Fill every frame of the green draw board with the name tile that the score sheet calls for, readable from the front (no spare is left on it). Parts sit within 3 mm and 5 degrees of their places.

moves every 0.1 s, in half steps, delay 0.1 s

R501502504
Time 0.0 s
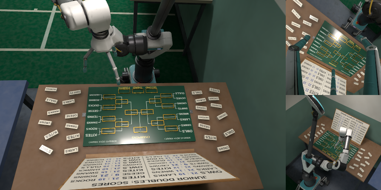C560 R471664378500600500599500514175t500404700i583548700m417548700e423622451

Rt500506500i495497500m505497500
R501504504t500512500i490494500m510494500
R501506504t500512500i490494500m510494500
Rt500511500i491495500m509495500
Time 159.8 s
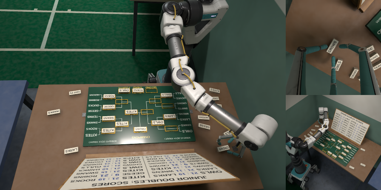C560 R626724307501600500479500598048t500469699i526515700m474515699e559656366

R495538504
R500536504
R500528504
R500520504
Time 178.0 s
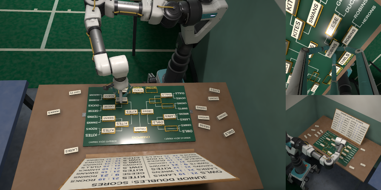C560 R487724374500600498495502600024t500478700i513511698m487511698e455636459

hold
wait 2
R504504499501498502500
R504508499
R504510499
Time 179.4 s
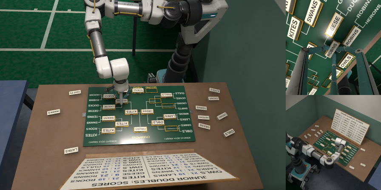C560 R487729373500600498493502600024t500478700i513511698m487510698e455636458

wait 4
Rt500504499i498497499m502497499
Rt500501500i500500501m500500501
Rt500499500i501500500m499500500
Rt500498500i502501500m498501500
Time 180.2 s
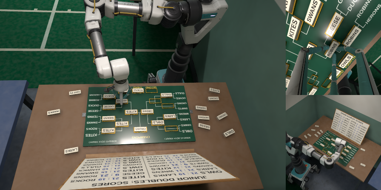C560 R487729373500600498493502600026t500477700i513511699m487511699e455636457

Rt500498500
Rt500498500i503501500m497501500
Rt500493499i509504500m490504500
Rt500495500i510503501m490504501
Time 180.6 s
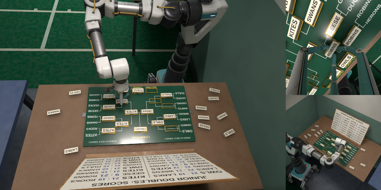C560 R487729373500600498493502600031t500474700i516512698m484512699e455636457

Rt500497500m492503501
Ri504501501
Rm498500500
hold
Ri501500500
hold
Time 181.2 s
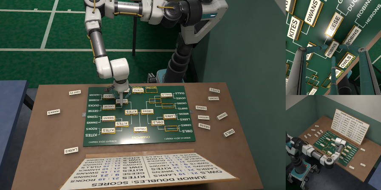C560 R487729373500600498493502600048t500470700i526515700m474516700e455636457

hold
R503486501
R507472502
R529462504
R559464508
R593476509
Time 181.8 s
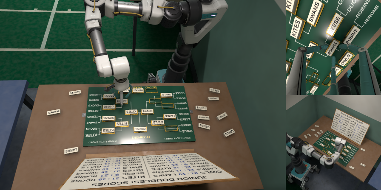C560 R488725373500600498494502600048t500470700i526515700m474516700e455636458

R619488510
R635496511
R642500512502500499500
R642500512
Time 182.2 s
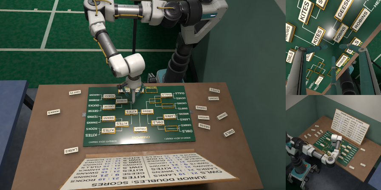C560 R506722375499600498493502600048t500470700i526515700m474516700e456639450

R642500514
R640500513
R642500512e542550381
R642500512
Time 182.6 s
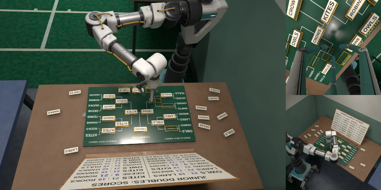C560 R529722376499600499494501600048t500470700i526515700m474516700e459647432

R642500512500502500500
R642500512
R641500515
R642500512502500499500e598538386
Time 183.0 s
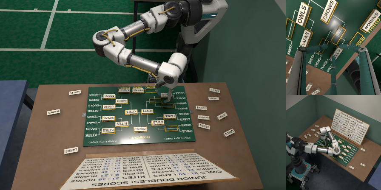C560 R552722378499600499494501600048t500470700i526515700m474516700e471655410

R642500514e605534394
R642500512e612528402
R641500515
R640500513
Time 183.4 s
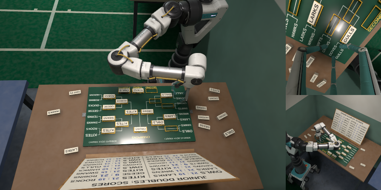C560 R576722380499600500494500600048t500470700i526515700m474516700e490662389

R641500515
R641500515
R642498514e622498449
R637498512499502498500e617478458
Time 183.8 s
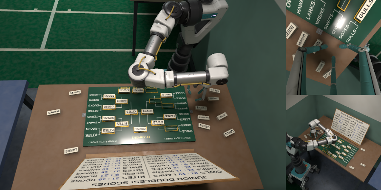C560 R599722381499600500494500600048t500470700i526515700m474516700e515665375

R631500512e609478467
R615502510
R593504509
R563510508
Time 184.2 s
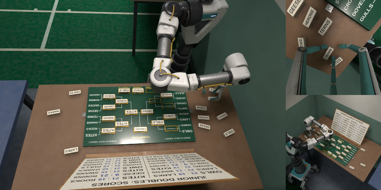C560 R621722383499600500495500600048t500470700i526515700m474516700e537662368

R536514505
R514514503
R505508502
hold
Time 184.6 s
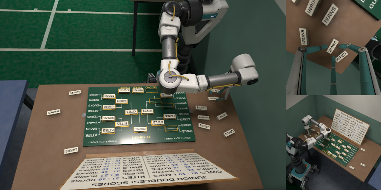C560 R630724383500600500495500600048t500470700i526515700m474516700e545663367

hold
hold
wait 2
R500514504502500499500
R500526504
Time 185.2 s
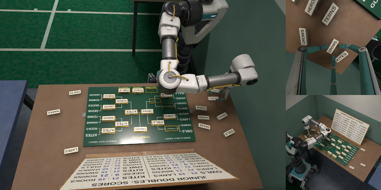C560 R630724383500600500495500600048t500470700i526515700m474516700e545663367

R500536504
R501534502
R501528502
R501520504
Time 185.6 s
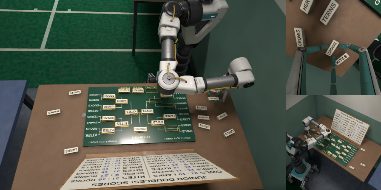C560 R629730384500600501495499600048t500470700i526515700m474516700e544666368

R501512504
hold
hold
hold
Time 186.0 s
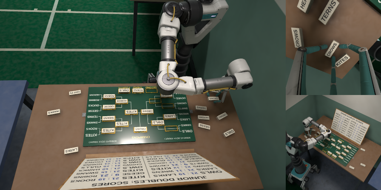C560 R629732384500600501495499600048t500470700i526515700m474516700e544668368

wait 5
R501500502
hold
hold
Rt500506500i495497500m505497500
Rt500512500i490494500m510494500
Rt500513500i490494500m510493500
Rt500506500i495497500m505496500
Rt500504498i497497498m504497498
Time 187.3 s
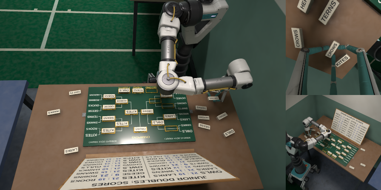C560 R629732384500600501495499600032t500478700i519512700m481512700e544668368

Rt500507497i494494497m507495497
R501494502t500507497
R501480502t500510497i493493498m506494498
R490462502m504494499
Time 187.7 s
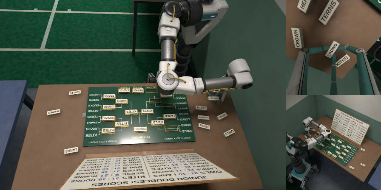C560 R629732384500600501495499600028t500478700i517511699m485511699e544667368

R473448502
R442450499t500509498i494492498m503493499
R408464494
R382482494
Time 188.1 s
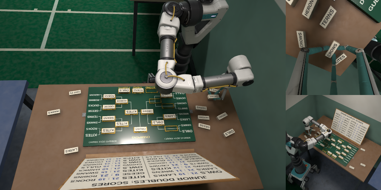C560 R625724383501600500495500600027t500479699i516511699m485511699e540664368

R369492492i496492498
R367498493499500503500
R366500491
R366500491
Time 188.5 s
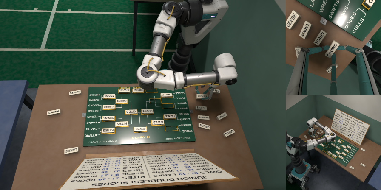C560 R604722382501600500495500600027t500478700i516510699m484510699e518662373

R366500491e347480588
R367500493i497492498m502494498
R367498493
R367500493
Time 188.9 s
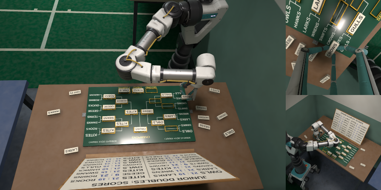C560 R581722379500600500495500600027t500478700i516510699m484510699e494659385

R366500491
R369500492498498501500m501493499
R371498493
R382498494
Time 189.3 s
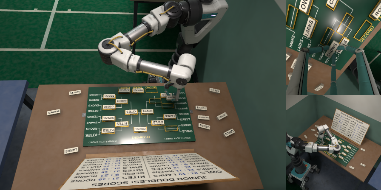C560 R558722378500600500495500600027t500478700i517510699m484510699e474655405

R400500495
R426504496
R454512498
R478514500
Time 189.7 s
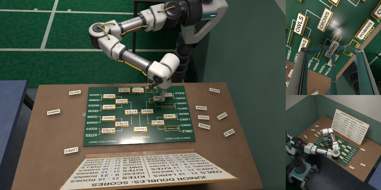C560 R540722376500600499494501600028t500478700i517510699m484510699e463650422

hold
hold
hold
R503500503
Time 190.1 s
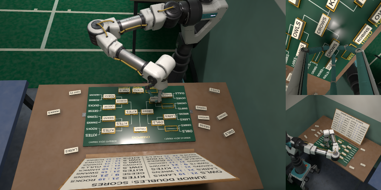C560 R537724376500600499495501600028t500478700i517510699m484510699e462649425

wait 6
R505500502
hold
hold
hold
hold
